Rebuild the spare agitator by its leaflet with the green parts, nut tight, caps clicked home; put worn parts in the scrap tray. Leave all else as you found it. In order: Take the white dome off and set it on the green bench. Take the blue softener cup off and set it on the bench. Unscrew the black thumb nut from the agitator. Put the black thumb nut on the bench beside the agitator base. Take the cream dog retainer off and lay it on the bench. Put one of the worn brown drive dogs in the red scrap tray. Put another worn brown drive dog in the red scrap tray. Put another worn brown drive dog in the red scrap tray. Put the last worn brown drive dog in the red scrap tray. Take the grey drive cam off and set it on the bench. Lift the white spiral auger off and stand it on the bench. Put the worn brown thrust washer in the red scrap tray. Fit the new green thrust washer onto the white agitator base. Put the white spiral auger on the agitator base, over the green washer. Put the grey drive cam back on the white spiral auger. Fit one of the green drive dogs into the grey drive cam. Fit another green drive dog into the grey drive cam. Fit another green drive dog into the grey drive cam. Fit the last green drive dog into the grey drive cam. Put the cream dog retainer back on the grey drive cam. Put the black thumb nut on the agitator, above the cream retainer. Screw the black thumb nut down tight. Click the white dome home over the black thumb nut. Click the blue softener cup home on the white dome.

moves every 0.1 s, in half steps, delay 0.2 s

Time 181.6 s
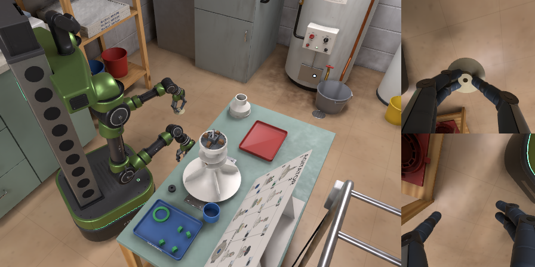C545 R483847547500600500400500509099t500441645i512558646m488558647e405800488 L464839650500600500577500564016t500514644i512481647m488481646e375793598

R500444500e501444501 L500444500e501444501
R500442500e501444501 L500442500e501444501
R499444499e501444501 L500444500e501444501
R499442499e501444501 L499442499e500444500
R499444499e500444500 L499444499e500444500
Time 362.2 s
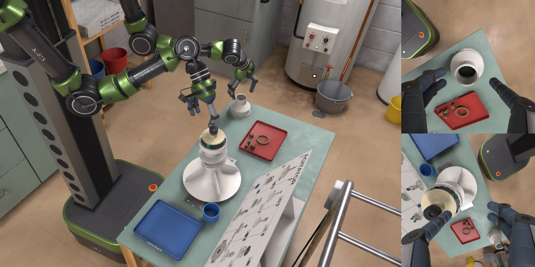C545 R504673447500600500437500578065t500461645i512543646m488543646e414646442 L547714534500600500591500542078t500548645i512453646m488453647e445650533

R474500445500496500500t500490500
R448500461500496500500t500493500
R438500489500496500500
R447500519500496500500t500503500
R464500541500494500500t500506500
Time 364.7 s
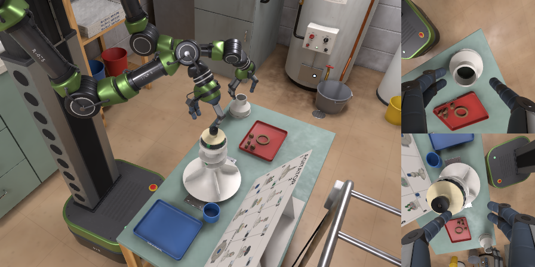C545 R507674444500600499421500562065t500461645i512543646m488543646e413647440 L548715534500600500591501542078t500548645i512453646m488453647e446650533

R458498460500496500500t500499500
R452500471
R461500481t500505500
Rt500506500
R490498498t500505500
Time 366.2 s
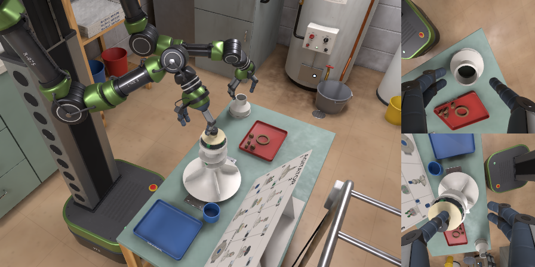C545 R498674438500600500418500557070t500456645i512543646m488543646e403649437 L547714533500600500591500542078t500548645i512453646m488453647e445650533

R540500529500494500500
R546500509500494500500t500497500
R543498485t500496500
R530498467501496499500t500498500
R511498455501496499500
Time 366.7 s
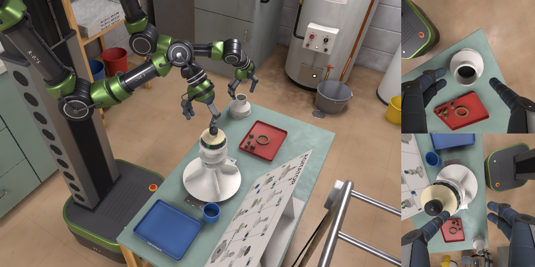C545 R503674445500600500416500554069t500457645i512543646m488543646e409648439 L547715534500600500591500542078t500548645i512453646m488453647e445650533

R492498453500494500500
R478500452t500501500
R467500457500496500500
R453500467500496500500
R447500486t500507500
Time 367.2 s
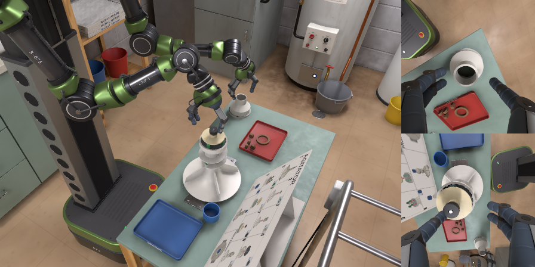C545 R507673438500600500414500551074t500452645i512543646m488543646e410647437 L547715534500600500591500542078t500548645i512453646m488453647e445650533

R449498509500496500500
R462498529500496500500t500506500
R481498542500496500500t500504500
R499500544500496500500
R515500543500494500500t500500501
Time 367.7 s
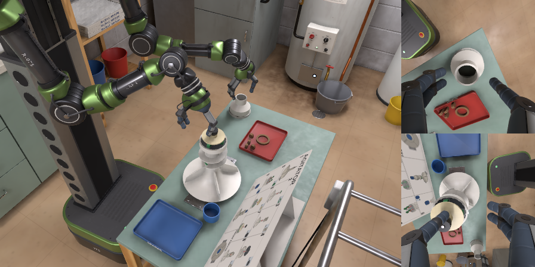C545 R499673435500600500413500549069t500456645i512543646m488543646e402650436 L547714533500600500591500542078t500548645i512453646m488453647e445650533

R527500535t500497500
R537500523500494500500t500496500
R541498503t500496500
R538498482500496500500t500496500
R524498464500496500500t500496500
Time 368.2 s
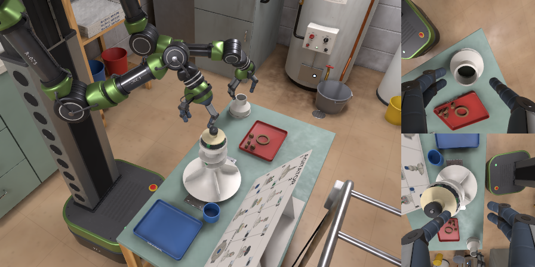C545 R501674444500600500411500546067t500459645i512543646m488543646e406649438 L547715533500600500591500542078t500548645i512453646m488453647e445650533

R508498455500494500500
R504498453
R509500459
R521500467500488500500t500502500
R534502475501466499500
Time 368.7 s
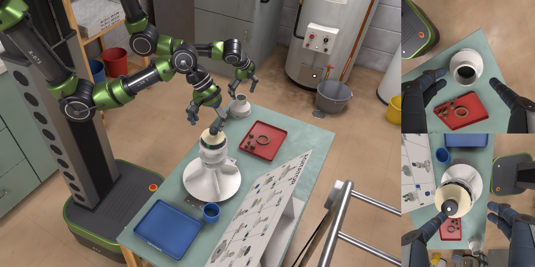C545 R507673440500600500409500542071t500454645i512543646m488543646e410648437 L547715534500600500591500542078t500548645i512453646m488453647e445650533

R535502482500458497500t500502500
R523502490499468499500
hold
hold
R497498497501498499500
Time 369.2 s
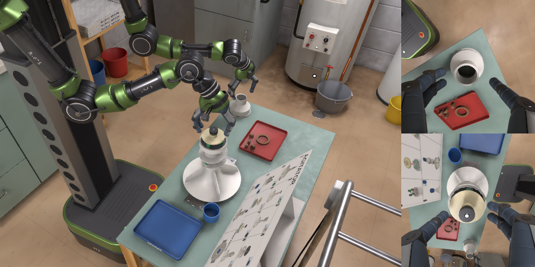C545 R512674434500600500403500525071t500455645i512543646m488543646e413647435 L547715533500600500591500542078t500548645i512453646m488453647e445650533

hold
hold
hold
Rt500504500i500496500m500496500
Rt500512500i500488500m500488500
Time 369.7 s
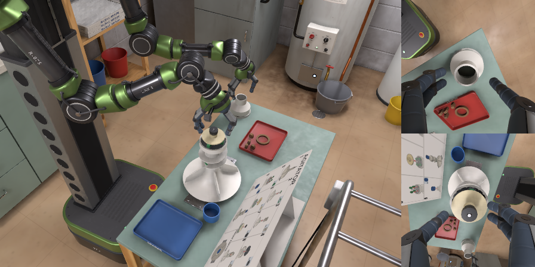C545 R513674434501600500403501523070t500455645i512543646m488543646e413647435 L547715533500600500591500542078t500548645i512453646m488453647e445650533

Rt500512500i500488500m500488500
Rt500512500i500488500m500488500
Rt500512500i500488500m500488500
Rt500512500i500488500m500488500
Rt500512500i500488500m500488500
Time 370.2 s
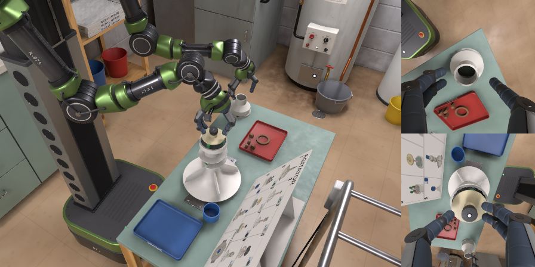C545 R513674434501600500403501523046t500468646i512531646m488531646e413647435 L547715533500600500591500542078t500548645i512453646m488453647e445650533

Rt500504499i500498500m500498500
Rt500513495i500490497m500490497
Rt500523488i500482492m500482492
R497498500500502500500t500530484i500475489m500475489
R497498500500516500500t500528485i500477490m500477490
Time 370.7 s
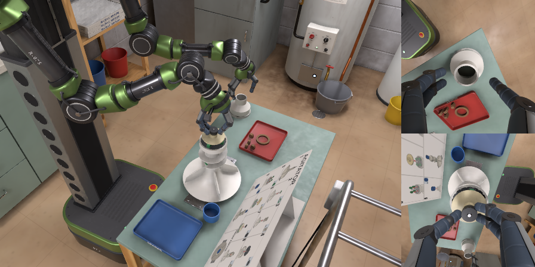C545 R513674434501600500403501523021t500481645i512519646m488520646e413647435 L547715533500600500591500542078t500548645i512453646m488453647e445650533

R496498498500532500500i500476490m500477490
R496496498500544500500
R496496498500550500500
R497496500500550500500
R497498500500552500500
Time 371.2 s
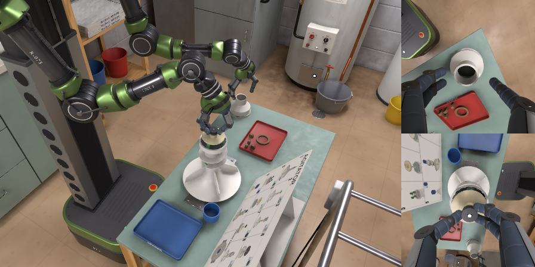C545 R513674433500600500405500532017t500483644i512517645m488517645e414646435 L547715533500600500591500542078t500548645i512453646m488453647e445650533

R496496501499552499500
R496496501499552499500
R499496501499552499500i500479491m500476490
R499498501500552500500
R499496501500552500500
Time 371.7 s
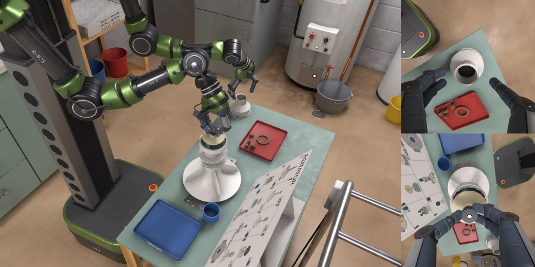C545 R512674433500600500425500566017t500483644i512516645m488518645e417645437 L547715533500600500591500542078t500548645i512453646m488453647e445650533

R499496501500552500500
R499498501500552500500
R499498501500552500500
R500496503500552500500
R500496503500554500500
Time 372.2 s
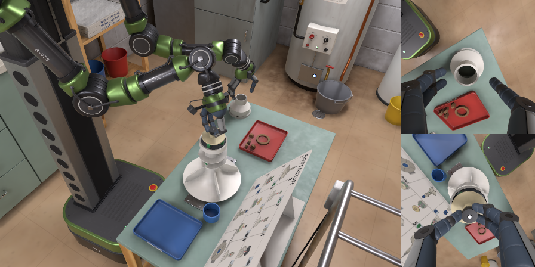C545 R512674433500600500452500588016t500483643i512515645m488518646e421643438 L547714533500600500591500542078t500548645i512453646m488453647e445650533

R500496503499554499500
R501498501499550499500
R501496501499538499500i500481491m500475488
hold
hold
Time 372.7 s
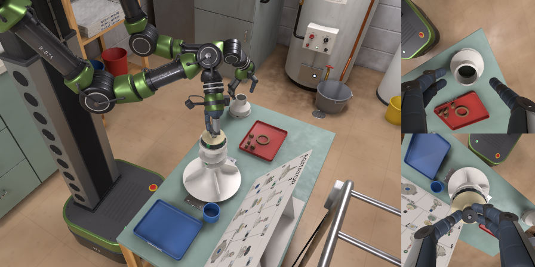C545 R512674433500600500482500598016t500483643i512515645m488518646e426641440 L547714533500600500591500542078t500548645i512453646m488453647e445650533

hold
hold
Rt500521490i500485493m500481492 L497508500t500495500i500504500m500504500
Rt500507497i500495498m500493498 L497516500t500494500i500505500m500505500
Rt500499500i500501500m500501500 L496526498i500505500m500505500
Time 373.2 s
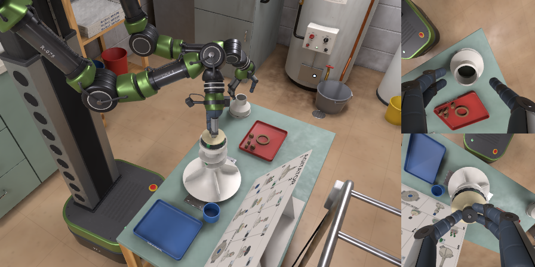C545 R512674433500600499494501600017t500483643i512515645m488518646e427640440 L547715533500600500591500542078t500548645i512453646m488453647e445650533

Rt500498500i500502500m500502500 L497530497t500495500i500505500m500505500
Rt500497500i500502500m500503500 L497532497t500495500i500505500m500505500
Rt500497500i500503500m500504500 L497528497t500495500i500505500m500505500
Rt500494500i500507500m500505500 L497518497500500497500t500495500i500505500m500505500
Rt500495501i500509500m500504500 L496508498t500495500i500505500m500505500
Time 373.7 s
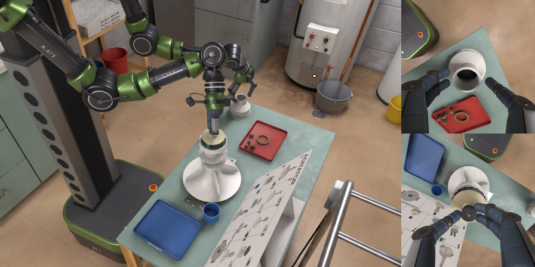C545 R512674433500600499495501600024t500479644i512519646m488521646e428640440 L547720533499600500591501542062t500539645i512460646m488460647e446650533

R496500498t500496501i500506500 Lt500495500i500505500m500505500
R496500498500492500500t500498501i500502500m500502500 Lt500495500i500505500m500505500
R497500500501456501500i500500501 Lt500495500i500505500m500505500
R497500500501412501500 Lt500495500i500505500m500505500
R497500500500378500500 Lt500499500i500501500m500501500
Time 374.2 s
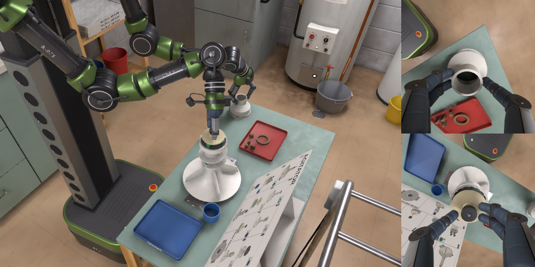C545 R512674433500600499493501600036t500473645i512527646m488526646e428640440 L547722533501600500591500542048t500532645i512467647m488467647e446650533

R499498499500370497500t500499500 Lt500483495i500513497m500513497
R500496497499404496500 Lt500467486i500526492m500526492
R500496497500446497500 Lt500457477i500536486m500536486
Lt500459478
Li500537486m500537486
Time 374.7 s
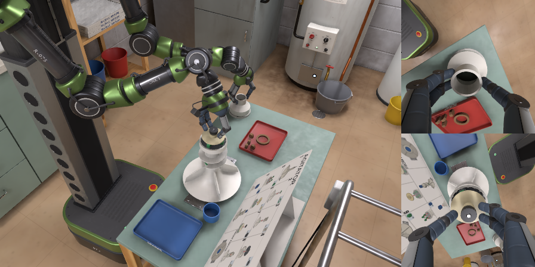C545 R512674433499600500431500573037t500473645i512527647m488526646e418645438 L547722533501600500591500542043t500529644i512469646m488469646e446650533

hold
hold
Rt500508501i500491500m500493501
Rt500511501i500488500m500489501
Rt500508500i500492500m500492500
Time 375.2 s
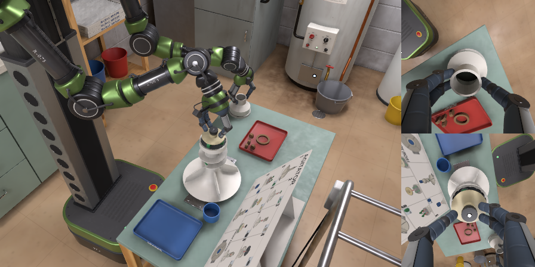C545 R513674433500600500425500566037t500472645i512526647m488526646e417645437 L547722533500600500591500542042t500527644i512469646m488469646e446650533

Rt500509497i500492498m500493498
Rt500517492i500485494m500487495
Rt500526486i500478490m500480491
R497498500499508499500t500526486i500478490m500479491
R497496500499522499500t500527486i500476490m500477490
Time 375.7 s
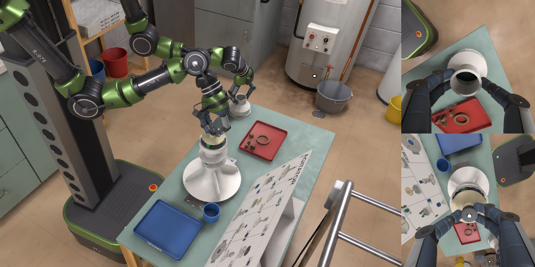C545 R513674433500600500425500566019t500482645i512518647m488518646e417645437 L547722533500600500591500542042t500527644i512469646m488469646e446650533

R496496501499534499500i500476490
R497496500500542500500t500527486m500476490
R497496500500546500500t500529484i500475488m500475488
R497496500500548500500
R497496500500550500500
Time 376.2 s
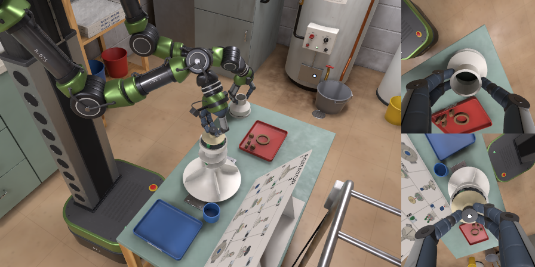C545 R512674433500600500438500578017t500483644i512517646m488518646e419644438 L547722533500600500591500542042t500527644i512469646m488469646e446650533

R499496501499550499500i500476489
R499496501499550499500
R499496501499550499500
R499496501500552500500 Lt500461480i500537485m500538485
R501496501500550500500i500479490m500472487
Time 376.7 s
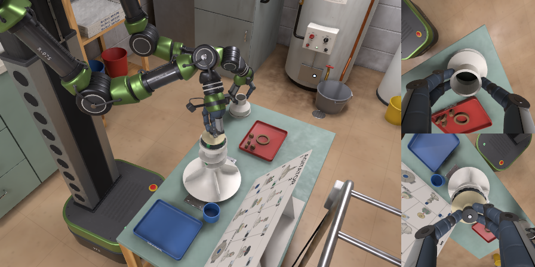C545 R512674433500600500467500594016t500484644i512515646m488519646e423642439 L547722533500600500591500542042t500527644i512469646m488469646e446650533

R504496502500542500500
R504496502t500528485i500481491m500471487
hold
hold
hold
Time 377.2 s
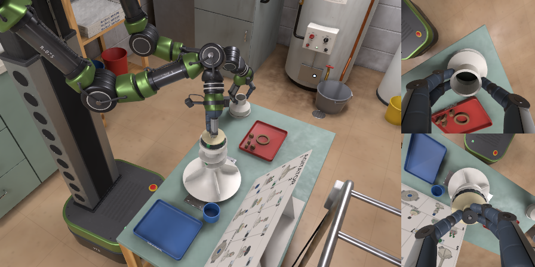C545 R511674433499600500493500600015t500484644i512512645m488520646e427640440 L547722533501600500591499542042t500527644i512469646m488469646e446650533

hold
Rt500515494i500491497m500484495 L500480500500502500500
Rt500501500i500499500m500499500 L500458500500504500500
Rt500499500i500501500m500501500 L499428496500508500500
Rt500498500i500502500m500502500 L498408486500512500500
Rt500497499i500503499m500503499 L496388463500518500500
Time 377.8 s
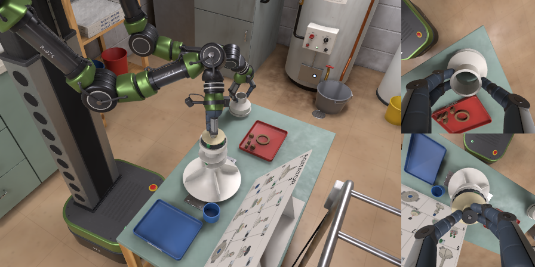C545 R511674433499600500494500600018t500482645i512513646m488521647e428640440 L547718533501600500591499541042t500527644i512469646m488469646e445650533

Rt500492500i500512500m500507500 L494376437500522500500
Rt500481500i500524500m500515500 L494370419501524501500
R499500499500502500500t500476501i500532499m500522500 L493368409500524503500
Rt500477501i500526500m500523500 L490366406499524501500
R494494500i500515501m500515500 L489364405499526501500
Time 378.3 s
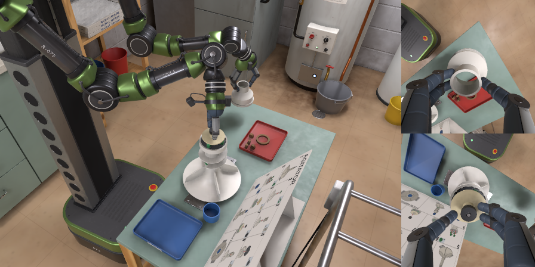C545 R513674433500600500495500600046t500468645i512530646m488532647e428640440 L546696523501600500596499529042t500527644i512469646m488469646e444650532

R494474500i500505501 L489364405500526500500
R496454496t500497500 L490366406500526500500
R497448470 L491372410500524500500
R497458438 L492384418499522501500
R495478394 L493418433499518501500
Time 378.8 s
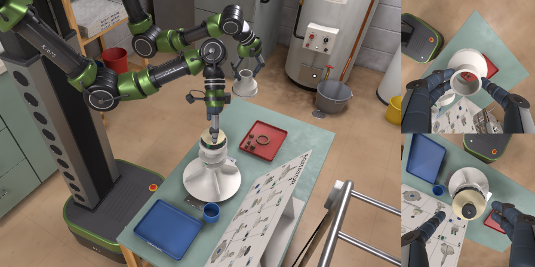C545 R512670433500600500495500600084t500449646i512550647m488550647e429639440 L545669504501600500599499512042t500527644i512469646m488469646e450649527

R495496364500498500500 L495456453499514501500
R494516351500494500500 L496484474500510500500
R492534358500488500500
R493558379499478499500
R494582405499468499500 L497498500
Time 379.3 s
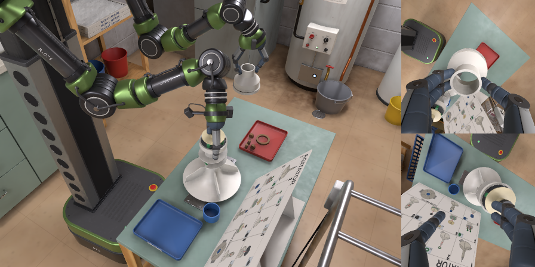C545 R512667413500600500494500600084t500449646i512550647m488550647e429639433 L544657494500600500600500501042t500527644i512469646m488469646e458646522

R496610436499456499500
R497634462499446499500
R495654483499436499500
R496664496500432497500 Lt500461481m500538484
R496664501500432497500
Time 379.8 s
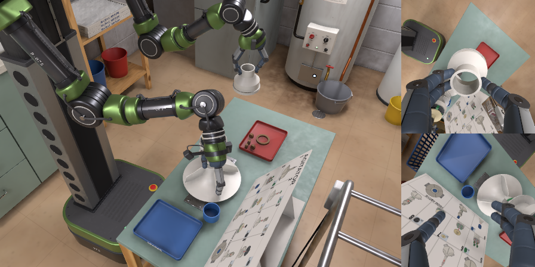C545 R512687394499600500468500595084t500449646i512550647m488550647e423642426 L544657493501600500600499500042t500527644i512469646m488469646e457646522

R497656503500434497500
R497634503500442497500
R497608503500454497500
R496568504500472497500
hold
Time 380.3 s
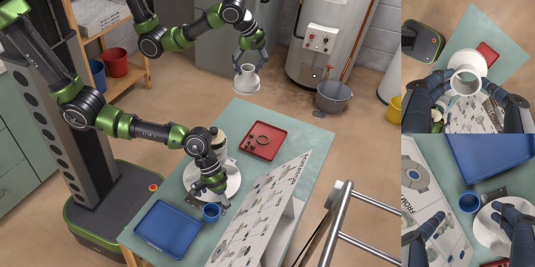C545 R511716393499600500432499574084t500449646i512550647m488550647e417645426 L544657493501600500600499500042t500527644i512469646m488469646e457646522

R497512503500494497500
hold
hold
hold
L492486488
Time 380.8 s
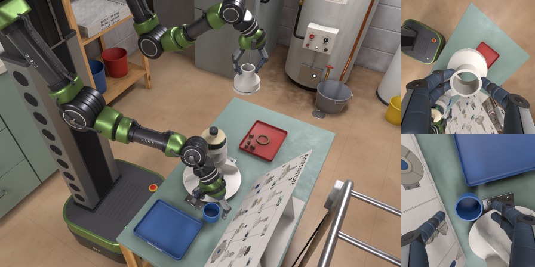C545 R511725394500600500424500564084t500449646i512550647m488550647e417645425 L544657493501600500600499500042t500527644i512469646m488469646e457646522

L482474471
L463470436
L446476403500500503500
L432482375
L424486361
L420486353
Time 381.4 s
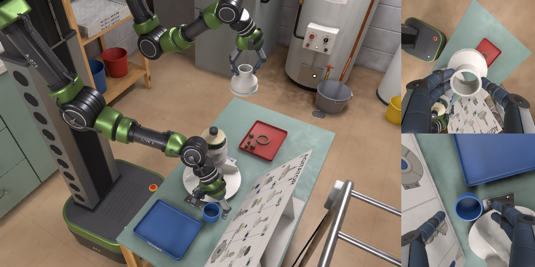C545 R511725394500600500423500564084t500449646i512550647m488550647e416645425 L540653485500600500600500500042t500527644i512469646m488469646e458645519

L420486351
L419486352500500503500
L420488353
L424492361
L432502375
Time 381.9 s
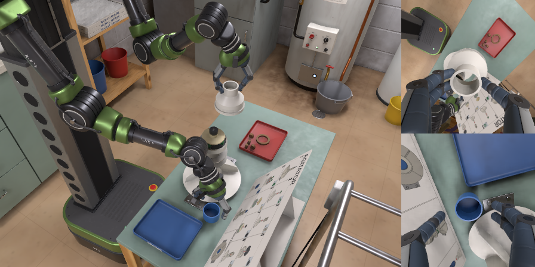C545 R511725394500600500423500564084t500449646i512550647m488550647e416645425 L525651456499600500600501500042t500527644i512469646m488469646e456643506

L452530414499500501500
L472562455
L488580487
L496580501t500462482i500538484
L498556504
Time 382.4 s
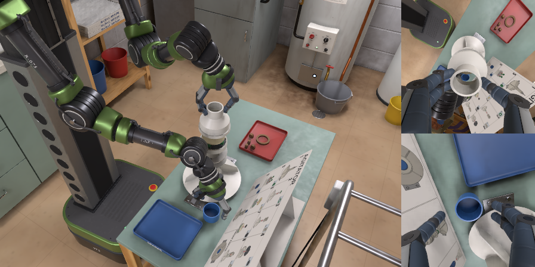C545 R511725394500600500423500564084t500449646i512550647m488550647e416645425 L513654434498600501600502500042t500527644i512469646m488469646e453639496

hold
hold
hold
hold
hold
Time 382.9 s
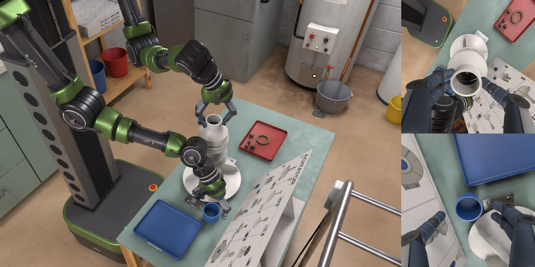C545 R511725394500600500423500564084t500449646i512550647m488550647e416645425 L513665433498600500600502500042t500528644i512469646m488469646e451642499

L500502503
L500508503
L500512503
L500514503
L498516504
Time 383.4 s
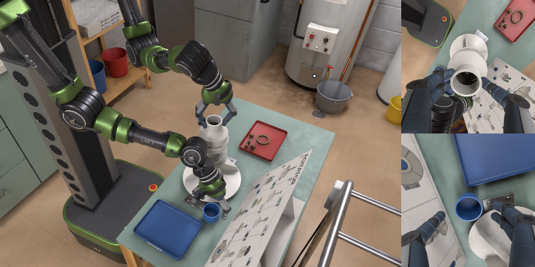C545 R511725394500600500423500564084t500449646i512550647m488550647e416645425 L513666433498600500600502500042t500528644i512469646m488469646e451642500

L497518503
L497518503
L499518501
L499524501
R500498500 L499530501
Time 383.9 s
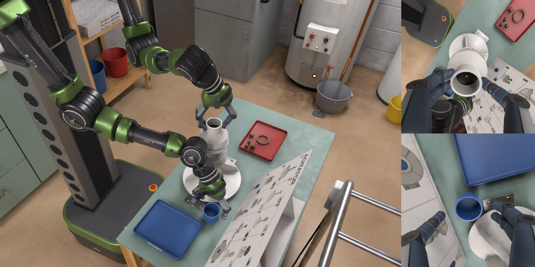C545 R511725394500600500423500564084t500449646i512550647m488550647e416645425 L513669434498600500600502500042t500528644i512469646m488469646e450642501

Lt500459478i500535487m500536487
hold
L498516504
L498506504
L497498503
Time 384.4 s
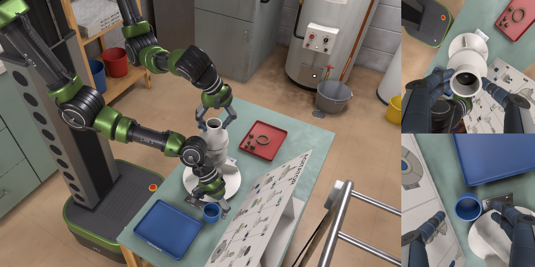C545 R511724394500600500423500564084t500449646i512550647m488550647e417645425 L513669433499600499600501500041t500527643i512469645m488469646e450642501

L497492503
L497488503
L497484503
hold
hold
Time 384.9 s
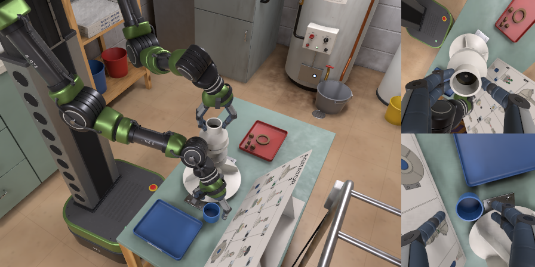C545 R511725393500600500423500564084t500449646i512550647m488550647e417645425 L513669434497600500600503500042t500527643i512468646m488469646e450642500

R497498503
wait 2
R497510503t500505500i500496500m500496500 L496496501t500478492i500519495m500520495
R497522503 L496502501t500499500i500501500m500501500
R499534501i500496500m500496500 L497504503t500501500i500499500m500499500
R499542501t500505500i500496500m500496500 L499500501t500502500i500497500m500497500
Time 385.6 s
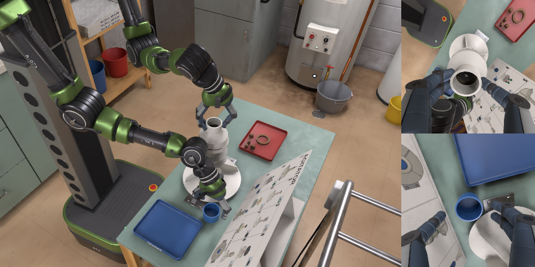C545 R511725394500600500424500564080t500451646i512548647m488548647e416645425 L513668434498600500600502500043t500528644i512468646m488468646e450642500

R501542501t500505500i500495500m500495500 L500480503t500502500i500497500m500497500
R501538501t500505500 L500456503t500509500i500493500m500493500
R500524503500500500500t500505500i500495500m500495500 L501436507t500520501i500485500m500485500
R499512501t500505500i500495500m500495500 L505432517t500521501i500483500m500483500
Rt500505500i500495500m500495500 L523454552i500488500
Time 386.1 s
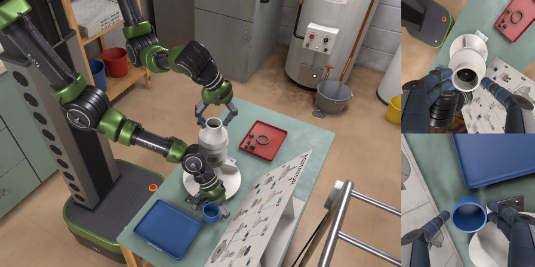C545 R511734394500600500423500564067t500458646i512542647m488542647e420643424 L513665434498600500600502500057t500535644i512462646m488462647e450642500

Rt500505500i500495500m500495500 L543482588
Rt500505500i500495500m500495500 L560504622
Rt500505500i500495500m500495500 L569514638501500499500
Rt500501500i500495500m500499500 L573516645t500501501
Rt500508498i500494499m500494499 L574516646500500497500
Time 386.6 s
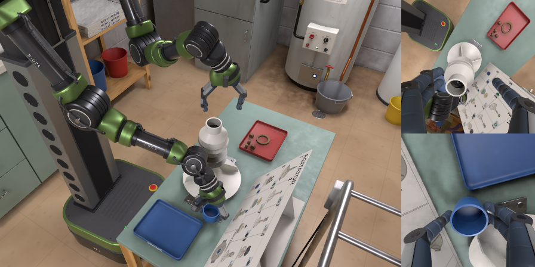C545 R511735394500600500423500564054t500465646i512536647m488536647e421643424 L520658447498600500600502500089t500553645i512448647m488447647e453643503

Rt500527491i500481495m500480495 L571516646
Rt500541481i500468489m500467489 L570516645500500497500
Rt500544478i500464487m500463487 L567516639
Ri500463486m500461486 L564516629
L549522601
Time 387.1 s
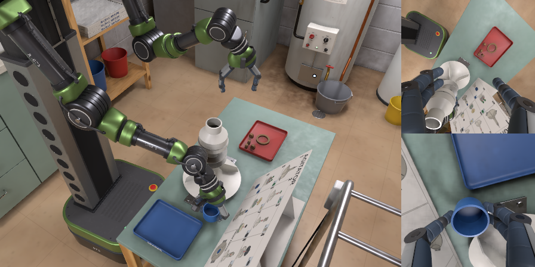C545 R511735394500600500423500564049t500469644i512534647m488535646e421643424 L535662476499600500600501500090t500554646i512447647m488447647e453646517

Rt500542480 L534528569
L517524539
hold
hold
hold
